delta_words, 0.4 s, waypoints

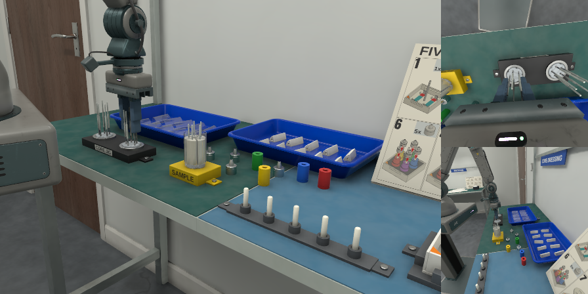R -200 233 843, -1 100 1, -75 -1 66, 26. Base. Camera 304, 1 31 95, 100 -2 0

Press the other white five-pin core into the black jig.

R down 15 tipaway 0 close 26 B500500500
